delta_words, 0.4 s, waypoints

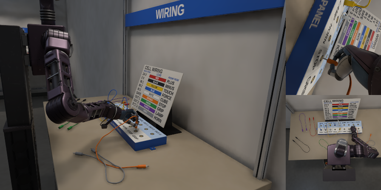R -9 402 965, 84 47 -27, 30 0 95, 1, tips 14 29 89, 16 47 90, 5 38 53, -8 36 47, -18 36 42. Base. Camera 481, 1 25 97, 100 -3 0

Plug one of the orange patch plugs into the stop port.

R right 1 up 4 tipaway 0 close 1t501506497i501493496m500500499r500499501l500500500 B500500500
